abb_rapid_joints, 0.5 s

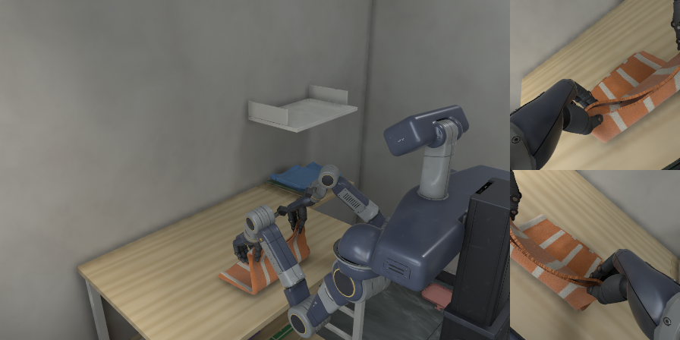R joints 22 49 -37 94 36 -98 20, 541 -113 921, -13 15 -98, 97 23 -10, 0, tips 15 37 125, 22 51 126, 2 49 125, -13 47 121, -27 49 109. L joints -11 39 7 100 6 -105 3, 529 110 920, -9 -16 -98, -99 14 6, 1, tips 16 -39 124, 21 -56 126, 4 -55 125, -13 -50 122, -27 -52 109. Torso joints 517. Base. Camera -323 919 1735, 66 -64 -39, -70 -71 -3
T_ROB_R: MoveAbsJ [22.1,48.7,-36.8,94.2,35.6,-97.5,19.8], vmax, fine, tool0;
T_ROB_R: g_MoveTo 0.0;
T_ROB_R: Set_thumb [14.5,37.2,124.8];
T_ROB_R: Set_index [21.8,51.4,126.0];
T_ROB_R: Set_middle [1.8,49.4,124.9];
T_ROB_R: Set_ring [-12.5,47.1,121.2];
T_ROB_R: Set_little [-27.2,48.7,109.4];
T_ROB_L: MoveAbsJ [-10.7,38.9,6.7,99.9,6.2,-105.1,3.2], vmax, fine, tool0;
T_ROB_L: g_MoveTo 1.2;
T_ROB_L: Set_thumb [15.7,-39.4,123.8];
T_ROB_L: Set_index [21.4,-56.1,125.6];
T_ROB_L: Set_middle [4.4,-55.2,125.3];
T_ROB_L: Set_ring [-12.8,-49.8,121.8];
T_ROB_L: Set_little [-27.5,-51.6,108.9];
Set_torso [516.7];
Set_base [0.0,0.0,0.0];

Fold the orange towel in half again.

T_ROB_R: MoveAbsJ [17.5,54.6,-35.4,75.6,39.5,-96.4,16.2], vmax, fine, tool0;
T_ROB_R: Set_thumb [20.8,79.9,100.4];
T_ROB_R: Set_index [18.1,26.6,113.7];
T_ROB_R: Set_middle [4.6,38.8,119.2];
T_ROB_R: Set_little [-27.1,48.7,109.4];
T_ROB_L: MoveAbsJ [-9.0,46.4,7.6,80.5,6.5,-105.0,3.4], vmax, fine, tool0;
T_ROB_L: g_MoveTo 0.0;
T_ROB_L: Set_thumb [20.6,-77.7,101.9];
T_ROB_L: Set_index [19.5,-32.0,114.6];
T_ROB_L: Set_middle [4.7,-42.4,119.3];
T_ROB_L: Set_ring [-12.8,-49.7,121.8];
T_ROB_L: Set_little [-27.5,-50.6,108.9];
Set_base [0.0,-0.2,0.0];
